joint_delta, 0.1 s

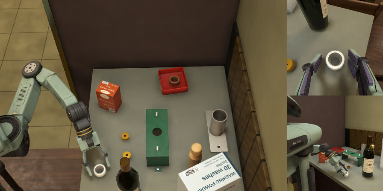R joints -57 88 74 144 69 57 12, 474 -236 39, -10 -69 -71, -99 14 0, 66. Torso joints 604. Base. Camera 300 -946 1442, 30 52 -80, 84 -55 -4

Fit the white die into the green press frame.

R500500500500500500500460 B500500500
